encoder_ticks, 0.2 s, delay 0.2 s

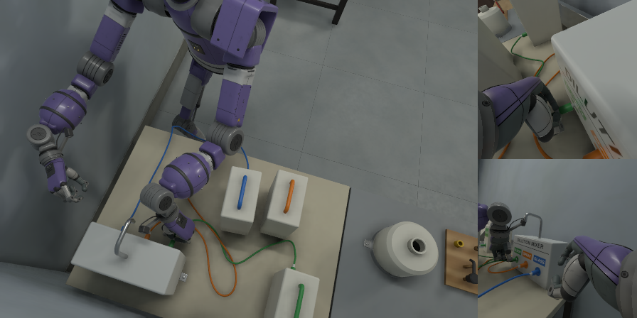R joints 67 12 -19 55 93 -57 -49, 642 -15 900, 4 72 -69, 68 49 55, 12, tips 18 28 106, 18 66 107, 7 43 74, -10 40 66. L joints 63 14 -15 74 -3 -104 114, 600 276 820, 30 -22 -93, 22 -93 30, 0, tips 17 -35 106, 19 -54 107, 7 -44 73, -10 -40 65. Torso joints 433. Base. Camera 669 494 1840, -38 -17 -91, -51 86 5
2809,2180,1834,2677,3110,1402,1490,12,18,28,106,18,66,107,7,43,74,-10,40,66,2762,2204,1879,2886,2012,869,3344,0,17,-35,106,19,-54,107,7,-44,73,-10,-40,65,433,0,0,2048

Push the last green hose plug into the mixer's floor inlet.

2811,2179,1834,2672,3111,1401,1487,12,18,27,106,18,66,108,7,43,74,-10,40,66,2777,2198,1879,2866,2012,866,3345,0,21,-61,89,25,-31,89,7,-44,69,-10,-40,61,433,0,0,2048
